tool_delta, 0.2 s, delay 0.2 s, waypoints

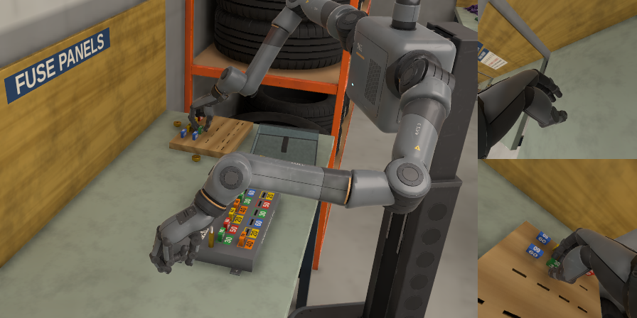R -93 824 1815, 0 100 0, -95 0 31, 18, tips 17 28 124, 25 63 125, 6 63 125, -13 40 66. L -86 704 890, 1 100 -1, 94 -1 34, 30, tips 17 -24 124, 26 -70 125, 6 -70 124, -13 -40 67. Base. Camera 872, 2 46 89, 100 -5 0

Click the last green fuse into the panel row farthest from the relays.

R500500502500500500482t500508500i499490500m500491500r500500499 L499500500500500501501t500500500i500500500m500500500r500500500 B500500500
